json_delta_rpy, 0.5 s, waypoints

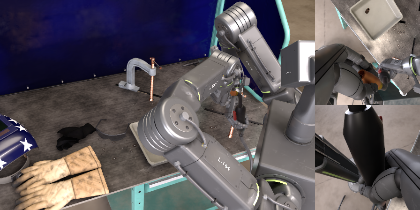R 180 -307 1120, -79 4 -61, 44 74 -51, 0, tips 13 33 103, 19 43 103, 6 47 104, -8 37 46, -18 35 43. L 253 -194 1321, -45 -78 -45, -49 -20 85, 11, tips 12 -27 104, 21 -49 105, 5 -52 105, -8 -36 47, -18 -35 43. Camera 180 677 1913, 26 -74 -62, -93 -37 5

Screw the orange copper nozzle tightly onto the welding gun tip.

{"right": {"position": {"x": 0.4, "y": -0.1, "z": 1.5}, "rotation": {"roll": -0.3, "pitch": -0.5, "yaw": 0.5}, "thumb": {"thumb_x": 0.0, "thumb_y": 18.0, "thumb_z": -8.0}, "index": {"index_x": -1.0, "index_y": -5.0, "index_z": -2.0}, "middle": {"middle_x": -2.0, "middle_y": -18.0, "middle_z": -13.0}, "ring": {"ring_x": -0.5, "ring_y": -0.4, "ring_z": 0.2}, "little": {"little_x": 0.6, "little_y": -0.8, "little_z": 0.6}}, "left": {"position": {"x": -1.6, "y": 0.5, "z": 1.6}, "rotation": {"roll": -17.8, "pitch": -48.6, "yaw": -23.5}, "grip": 0.00, "thumb": {"thumb_x": 0.9, "thumb_y": -12.6, "thumb_z": -3.9}, "index": {"index_x": -1.5, "index_y": 6.3, "index_z": -2.1}, "middle": {"middle_x": 0.1, "middle_y": 4.9, "middle_z": -1.8}, "ring": {"ring_x": -0.2, "ring_y": 0.2, "ring_z": 0.2}, "little": {"little_x": 0.5, "little_y": 0.8, "little_z": 0.8}}}
